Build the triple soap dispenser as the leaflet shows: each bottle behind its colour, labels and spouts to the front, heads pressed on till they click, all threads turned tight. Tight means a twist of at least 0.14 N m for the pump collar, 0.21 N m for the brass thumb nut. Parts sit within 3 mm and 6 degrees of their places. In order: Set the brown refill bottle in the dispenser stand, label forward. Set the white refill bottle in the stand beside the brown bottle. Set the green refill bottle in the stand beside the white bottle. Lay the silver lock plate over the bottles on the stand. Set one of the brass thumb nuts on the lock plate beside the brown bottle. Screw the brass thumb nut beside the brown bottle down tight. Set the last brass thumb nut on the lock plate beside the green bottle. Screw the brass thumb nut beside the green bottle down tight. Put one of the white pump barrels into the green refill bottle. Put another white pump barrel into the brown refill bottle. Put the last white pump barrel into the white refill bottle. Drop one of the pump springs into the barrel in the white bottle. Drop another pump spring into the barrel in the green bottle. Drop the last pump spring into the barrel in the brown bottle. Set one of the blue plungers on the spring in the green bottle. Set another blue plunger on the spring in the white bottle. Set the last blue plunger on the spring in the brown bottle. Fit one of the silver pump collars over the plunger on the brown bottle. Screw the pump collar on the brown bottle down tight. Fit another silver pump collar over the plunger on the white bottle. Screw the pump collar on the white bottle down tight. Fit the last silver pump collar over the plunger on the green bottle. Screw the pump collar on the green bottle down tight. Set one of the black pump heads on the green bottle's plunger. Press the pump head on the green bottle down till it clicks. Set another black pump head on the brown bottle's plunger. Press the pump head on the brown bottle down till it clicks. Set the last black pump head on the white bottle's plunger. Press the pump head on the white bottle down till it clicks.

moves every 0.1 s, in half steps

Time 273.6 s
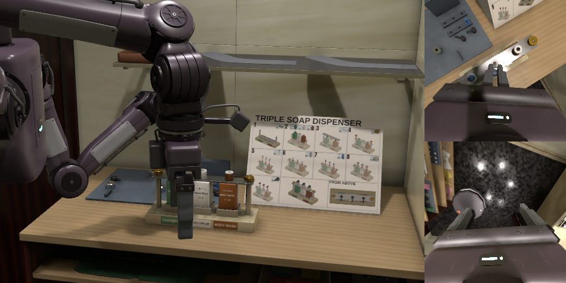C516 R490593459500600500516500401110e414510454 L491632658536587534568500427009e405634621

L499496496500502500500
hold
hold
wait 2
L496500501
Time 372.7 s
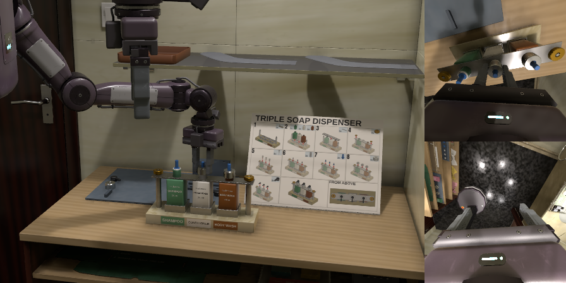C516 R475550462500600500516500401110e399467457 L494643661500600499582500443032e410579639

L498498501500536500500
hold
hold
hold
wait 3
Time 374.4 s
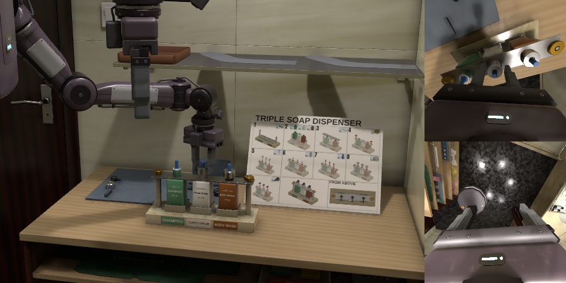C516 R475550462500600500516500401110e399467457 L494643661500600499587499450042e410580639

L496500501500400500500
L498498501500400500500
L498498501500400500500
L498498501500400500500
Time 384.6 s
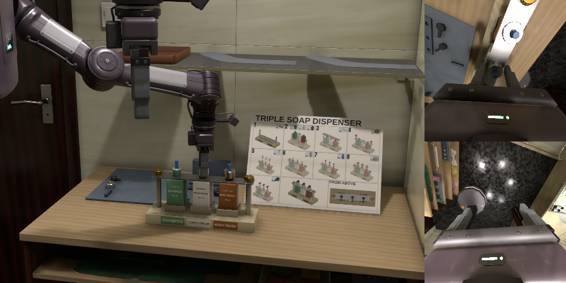C516 R475550462500600500516500401110e399467457 L494644661499600500514500401041e431562623

hold
L494498502500502500485
hold
hold
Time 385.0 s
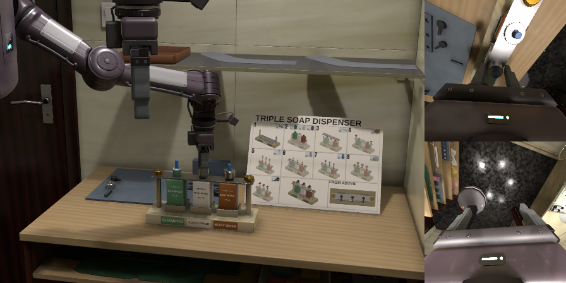C516 R475550462500600500516500401110e399467457 L494644661499600499515500401039e431562623

hold
hold
hold
L496498501500506500493
L496500501500544500504
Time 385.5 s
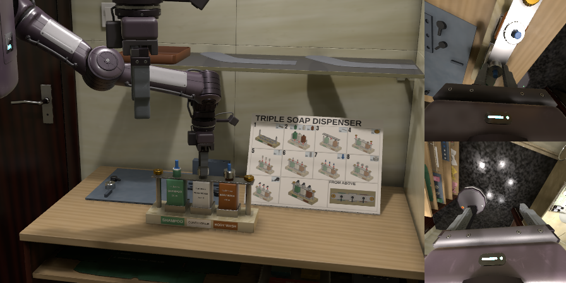C516 R475550462500600500516500401110e399467457 L494644661499600499513500401032e431562623

L496500501499586498500e489516506
L496500501499602498500
L496500501500606500500
L496500501500606500500
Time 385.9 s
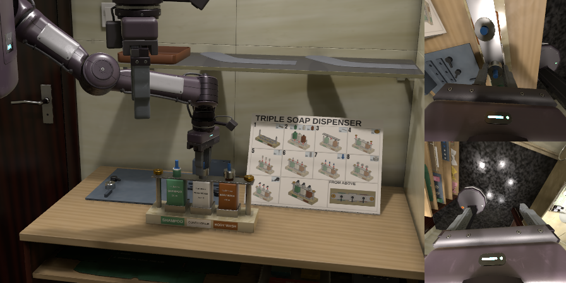C516 R475550462500600500516500401110e399467457 L494644661499600500444500417032e428566623

L496500501500606500500e480524509
L496500501500606500500
L496500501500606500500
L496500501500606500500
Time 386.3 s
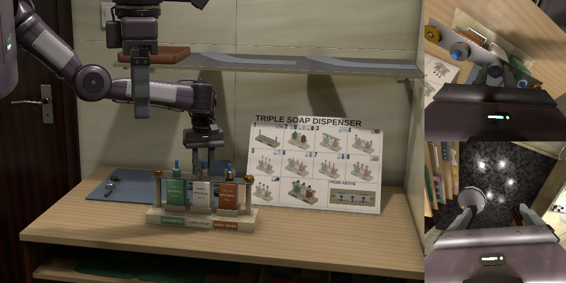C516 R475550462500600500516500401110e399467457 L494644661499600501401500485032e422572625

L497498503500606500500
L496498501500606500500
L498498501500604500500
L498498501500604500500
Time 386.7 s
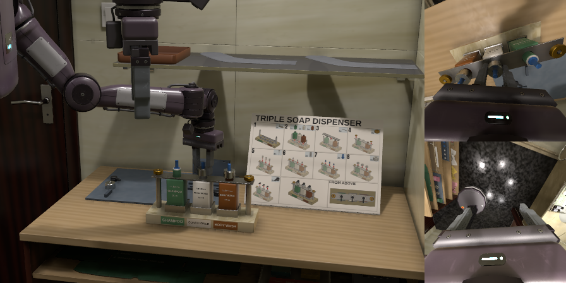C516 R475550462500600500516500401110e399467457 L494644661500600501421499562032e415578628

L496498501500606500500
L498498501500604500500
L498498501500604500500
L498498501500604500500
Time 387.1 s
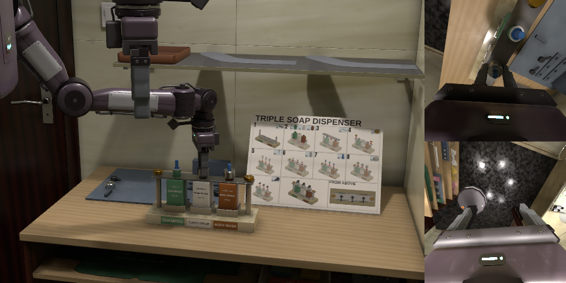C516 R475550462500600500516500401110e399467457 L494644661501600501491500600032e409582631

L498498501500604500500
L498498501500604500500
L498498501500604500500
L498498501500606500500
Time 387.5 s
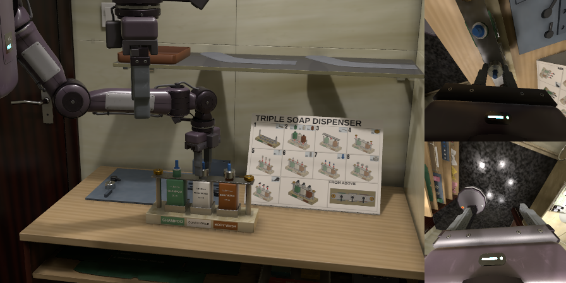C516 R475550462500600500516500401110e400467457 L494644661501600500566500575032e407583633

L496498501500606500500
L496498501499606498500
L497498503499598498500
L498500501500562500500
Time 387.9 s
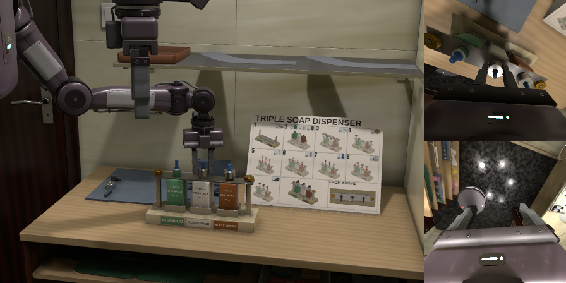C516 R475550462500600500516500401110e399467457 L494644661500600499600500506033e408582636

hold
hold
hold
L498500501499514498500
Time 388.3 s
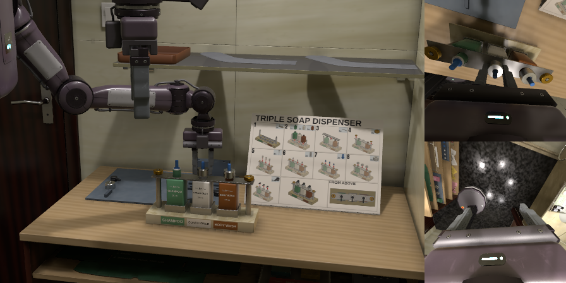C516 R475550462500600500516500401110e400467457 L494644661500600499600500496032e408581637

L498500501499524498500
L499500503500518500500
hold
hold
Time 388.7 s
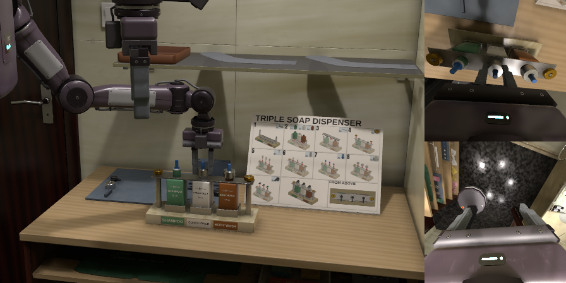C516 R475550462500600500516500401110e400467457 L494644661500600499599500486032e409581637

L499500503499502498510
hold
hold
hold
L496498501500502500500
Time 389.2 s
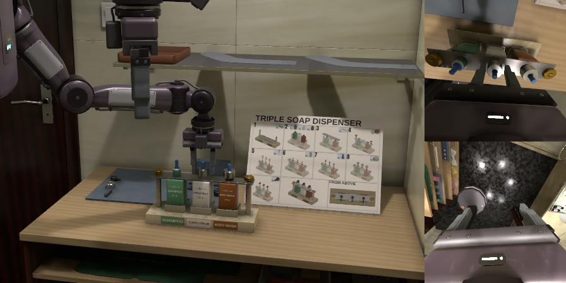C516 R475550462500600500516500401110e400467457 L494645661500600499599499485042e409581637

hold
L496498499500494500500
L498500501500456500500
L498500501500422500500
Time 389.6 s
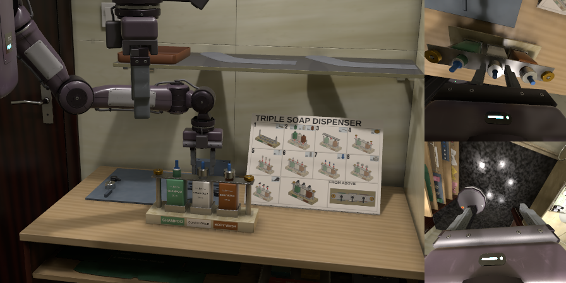C516 R475550462500600500516500401110e399467457 L494644661500600499600500499042e408581637

L498498501500444500500
L498498501500482500500
hold
hold
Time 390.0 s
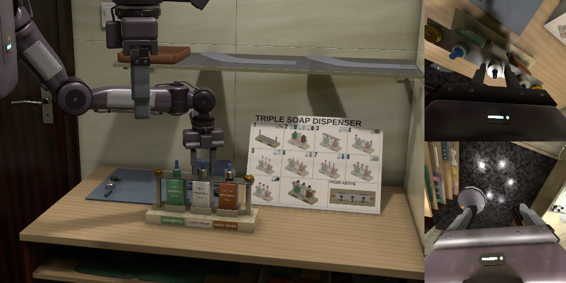C516 R475550462500600500516500401110e399467457 L494645661500600499597500524042e408582635

L496476501
L496456501
L496450501
L493452505501498497500
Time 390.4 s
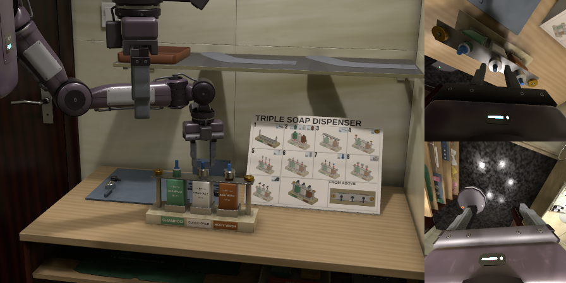C516 R475550462500600500516500401110e399467457 L494637661500600499597500524042e408582634

L483454517504494494500
L469460531507492489500
L454464549510486481500
L442470562513482478500
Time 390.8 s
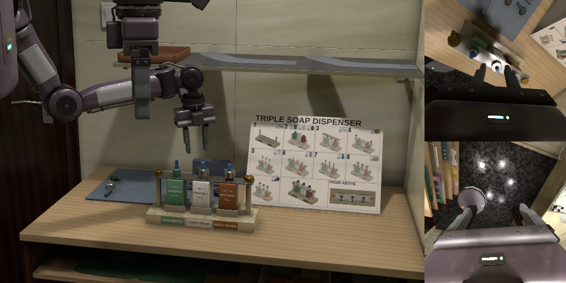C516 R475550462499600500516500401110e399467457 L488628667510599505595489531042e400587633

L437474566514482476500
L437478566514482474500
L441482564512482474500
L447486558508484476500
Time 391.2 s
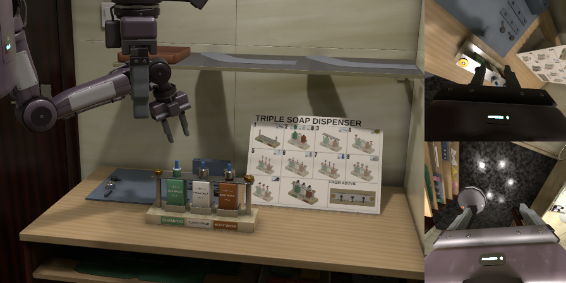C516 R475550462500600500516500401110e400467457 L474623682527595518585468541042e383593631

L459490545506488481500
L467496533504490488500
L469510526501492496500
L465526526494492502500
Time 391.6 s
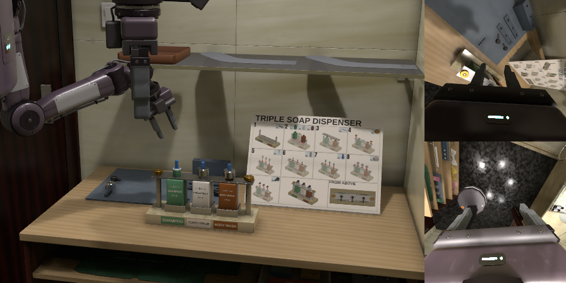C516 R475550462500600500516500401110e400467457 L466622690535591523578458547042e376594627

L452544532489488506500
L440556541488486509503
L431562544487484511500e505500496
L427564546487484511504e505500502
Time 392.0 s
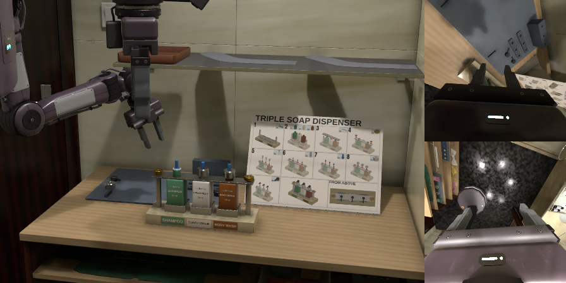C516 R475550462500600500516500401110e400467457 L454634698527595518575468558042e377594625

L429566545487484511500
L429564550487482511500
L429564550487482511500
L428564548488482513500
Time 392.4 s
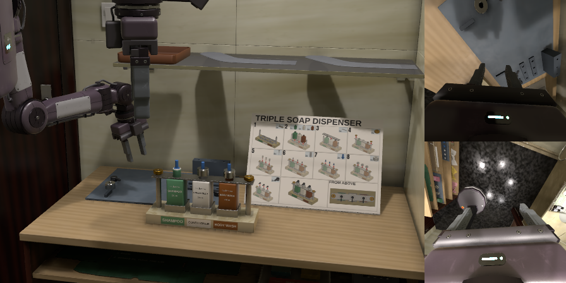C516 R475550462500600500516500401110e400467457 L439649709517598510568481570046e378594629

L427564546490482512500
L430564547490482512503
L433560544490482512500
L438554540491484512500
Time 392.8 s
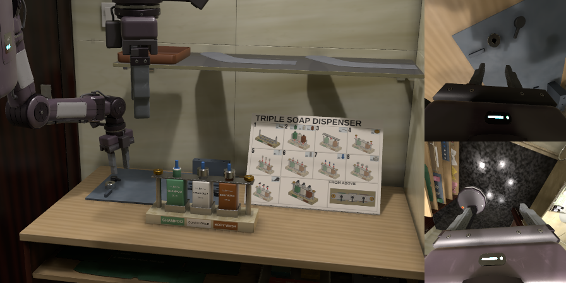C516 R475550462500600500516500401110e400467457 L423664719506600503559494581046e377592640

L450542533495488508500
L465528521496492506500
L481514511
L492504503501498502500
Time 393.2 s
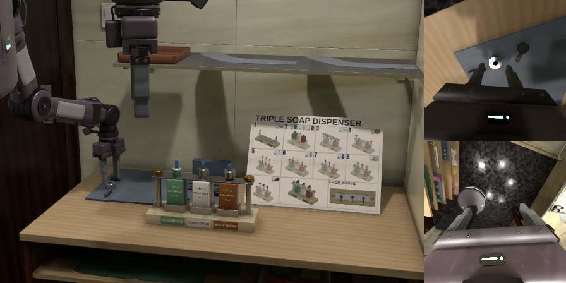C516 R475550462500600500516500401110e400467457 L415671724502600499554500584049e376590647

hold
hold
L499498498
hold
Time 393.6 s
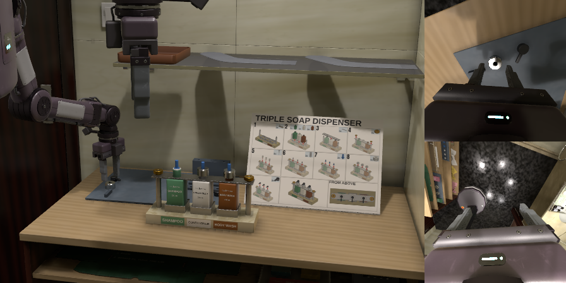C516 R475550462500600500516500401110e400467458 L415671724501600500553499585049e376590647

L497508499
L496524501
L496534501
L496534501
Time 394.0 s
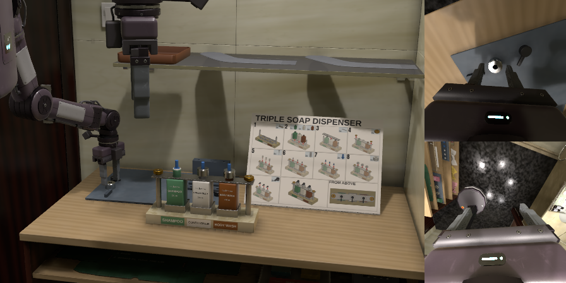C516 R475550462500600500516500401110e400467458 L415676724501600500553500585049e377589649

L496526501
hold
hold
L497498499500500500479
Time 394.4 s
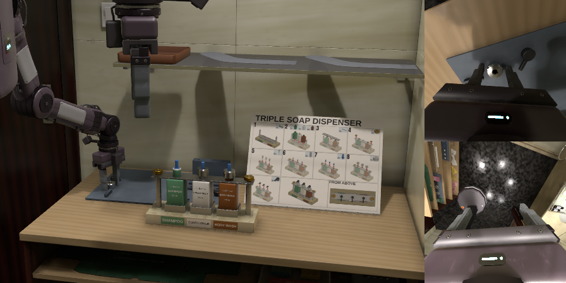C516 R475550462500600500516500401110e400467458 L415679724501600500553499585049e377588650

hold
hold
hold
hold
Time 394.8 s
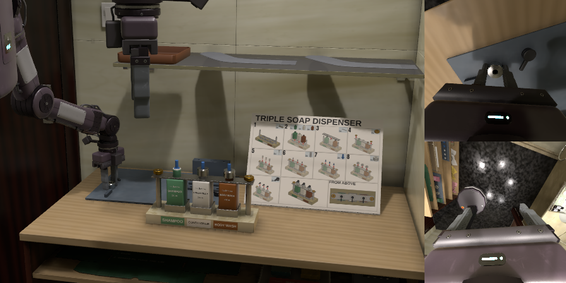C516 R475550462500600500516500401110e400467458 L415679724501600500553500585032e377588650

hold
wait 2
L505482496
L511464490500498500500
L527454475500496500500
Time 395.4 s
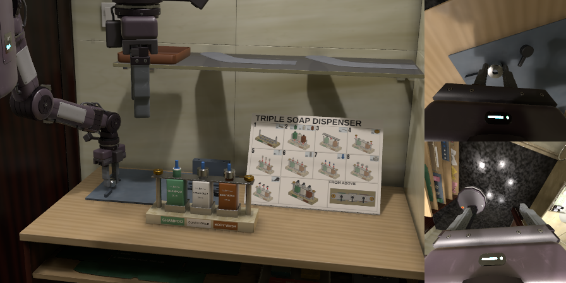C516 R475550462500600500516500401110e400467458 L416675723501600500553500585032e377589648

L546448462500496500500
L561450452500494500500
L569454445500492500500
L572458442500492500500
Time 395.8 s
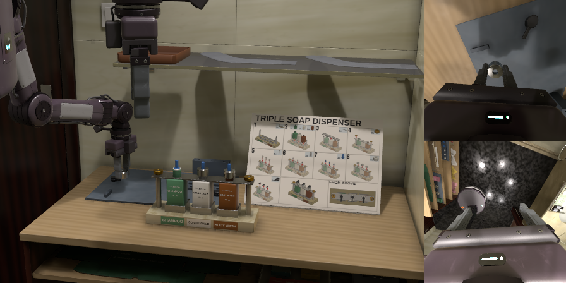C516 R475550462500600500516500401110e400467458 L429664713501600500549499587032e379592640

L571460444499492498500
L571458444499492498500
L573458443498492501500
L573460443498492501500
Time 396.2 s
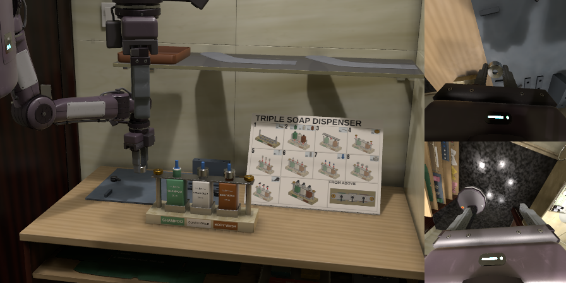C516 R475550462500600500516500401110e400467458 L446655701501600500543499590032e382592636

L571460444500492500500
L571458444499492498500
L571458444499492498500
L571458444500492500500
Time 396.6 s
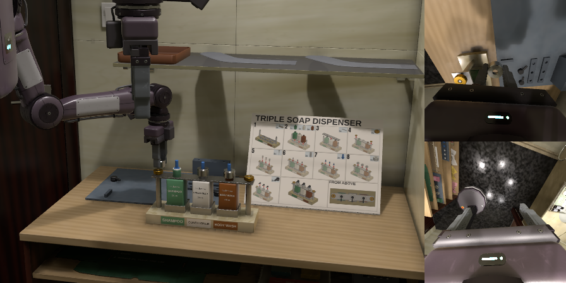C516 R475550462500600500516500401110e400467457 L463646688501600500537499593032e388591635

L571458444500492500500
L571458444500492500500
L571458444498492501500
L566462448499492498500
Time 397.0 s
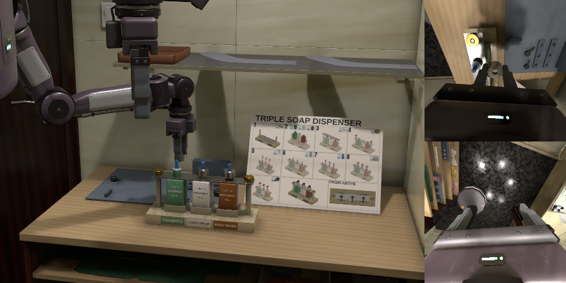C516 R475550462500600500516500401110e400467457 L479637675500600500531499595032e397588635

L559464453499494498500
L546472462500494500500
L533480473
L514490486
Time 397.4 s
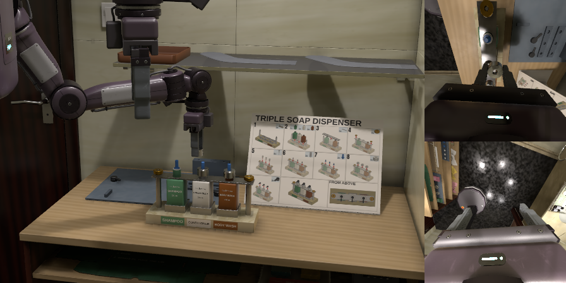C516 R475550462500600500516500401110e399467457 L491631666500600501527499596032e405584635

hold
hold
hold
hold
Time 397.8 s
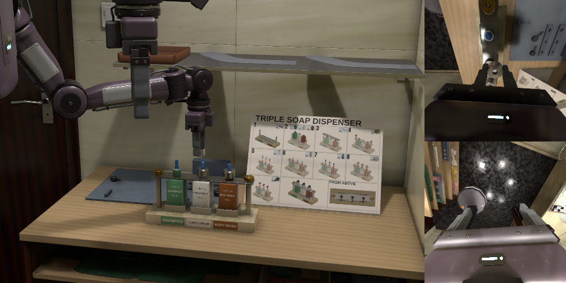C516 R475550462500600500516500401110e399467457 L491631666501600501527499596032e405584635

hold
hold
L498500501
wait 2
B499500500
B490503500
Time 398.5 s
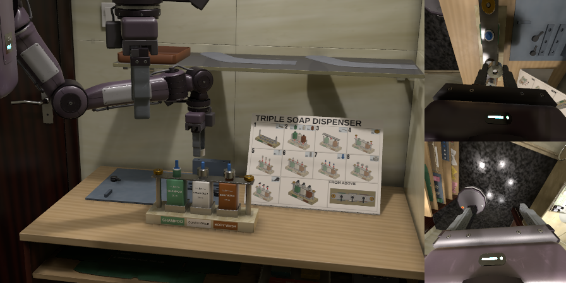C516 R475550462499600500516500401110e399467457 L491631666501600501527499596032e405584635

B476507500
B465510500
B463511500
B471509500
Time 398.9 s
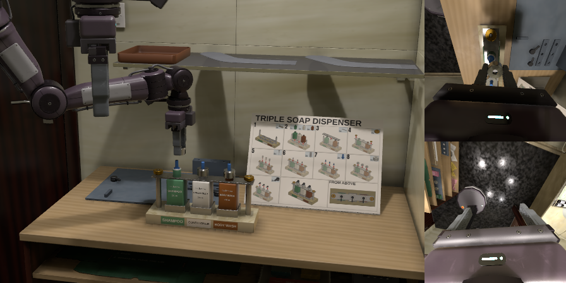C516 R458550464500600500516500401110e384467459 L474630668501600501527499596032e391584636

hold
hold
hold
hold
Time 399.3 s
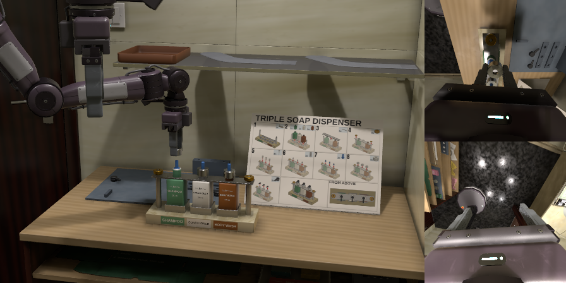C516 R460551464499600500516500401110e384467460 L476632668500600501527499596032e389583637

hold
hold
hold
hold
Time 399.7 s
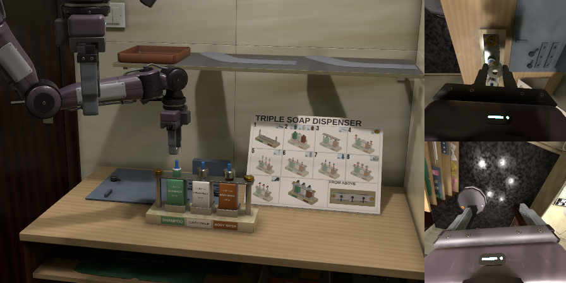C516 R457550464500600500516500401110e382467459 L473630668501600501527499596032e388584637

hold
L509504501
L503502501500496500500
R494496500 L494498500500476500500
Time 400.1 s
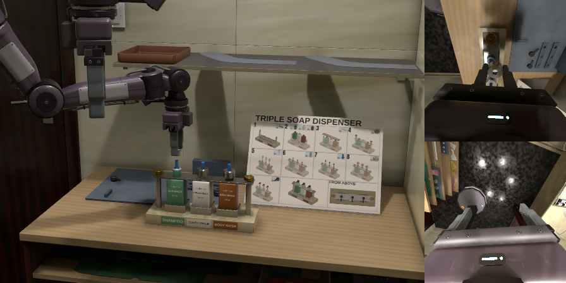C516 R459551464499600500516500401110e383467460 L475631668501600501523499597032e389584637

L490496502500460500500
L492496503500472500500
L496498501
hold
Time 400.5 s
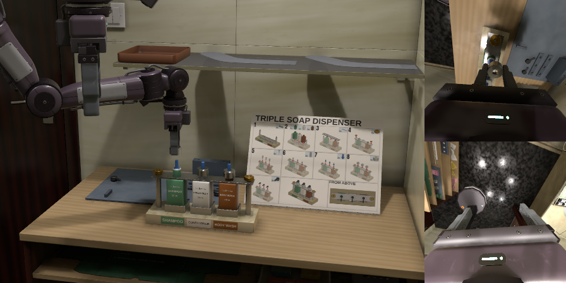C516 R458550464500600500516500401110e382467459 L474631668500600501507499600032e389584637

hold
hold
hold
hold
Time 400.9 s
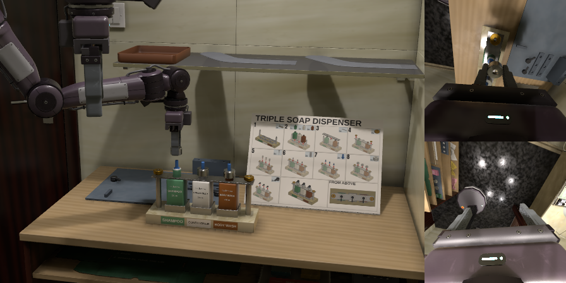C516 R458550464500600500516500401110e383467460 L474631668500600501507499600032e389583637

L494496500
hold
hold
L499500503
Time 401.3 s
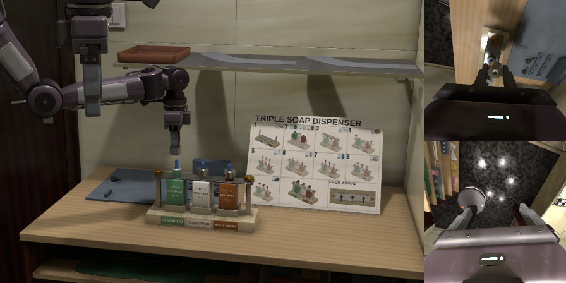C516 R458550464500600500516500401110e383467460 L474631668500600501507499600032e389584637

hold
L497508497
L496522489
L496530489
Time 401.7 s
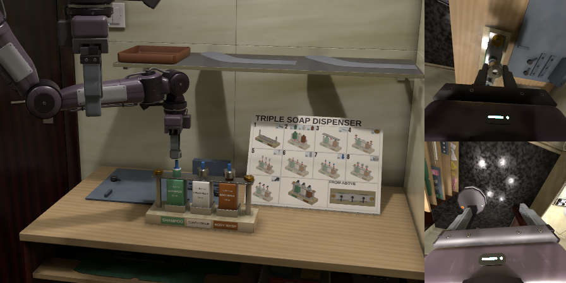C516 R458550464500600500516500401110e382467459 L474634666500600501507499600032e388584636

L498530494
L497528499
L496524501
R497498503 L496518501499508498500
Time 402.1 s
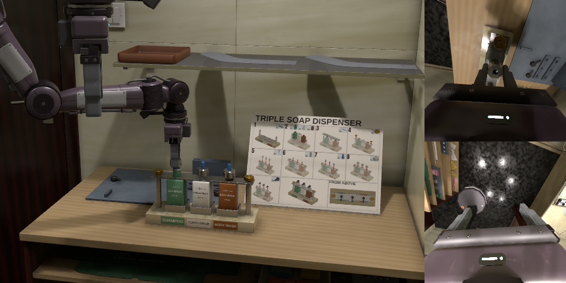C516 R458550464500600500516500401110e383467460 L474639666501600501508499600032e388584635

L496514501499522498500
L496516501500532500500
L497518503501536502500
L495522504501536502500
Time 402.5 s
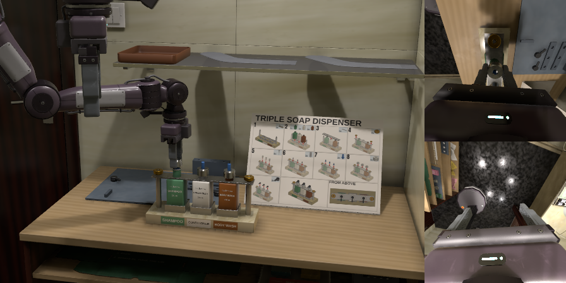C516 R458550464500600500516500401110e383467460 L474640666502600501531499595032e388584635

L494524502501536502500
L494520502501528502506
L492518503499514503500
hold
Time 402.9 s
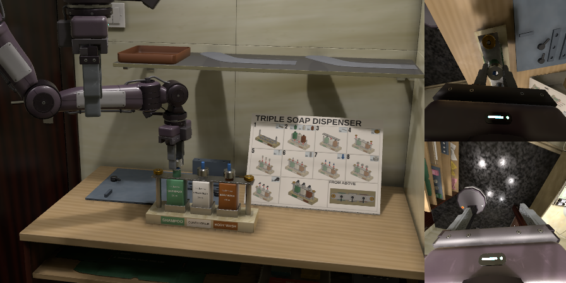C516 R458550464500600500516500401110e383467460 L474641666502600500546499589032e388584636

hold
hold
hold
hold
L492500501
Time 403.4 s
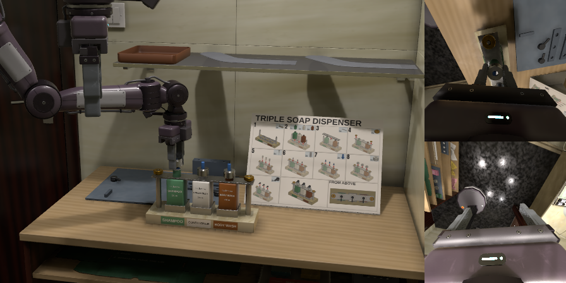C516 R458550464500600500516500401110e383467460 L474641666501600500546499589032e388584636

L492486501
L497472503
L496462501
L496466501500496500500
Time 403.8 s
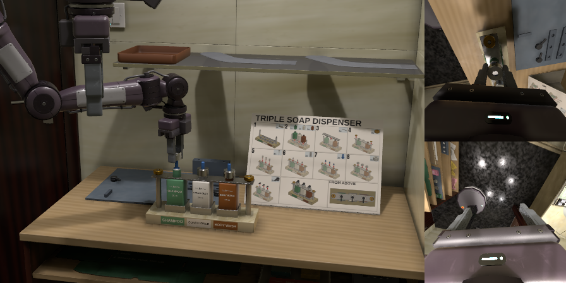C516 R458550464500600500516500401110e383467460 L474635666501600500546499589032e387585636

L496476501500492500500
L499486504500484500500
L500492506500478500500
L498494507500472500500
